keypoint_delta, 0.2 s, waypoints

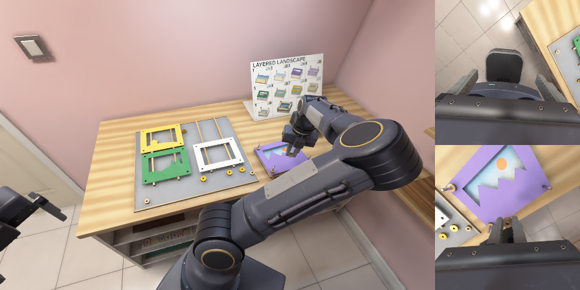R 292 579 482, -1 100 0, 97 1 -25, 16. L -362 400 105, 0 100 0, 43 0 90, 110. Base. Head -64 48. Camera 692, 0 74 67, 100 0 0

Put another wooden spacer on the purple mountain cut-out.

R549500514518500496487500503 L500500500 E501500
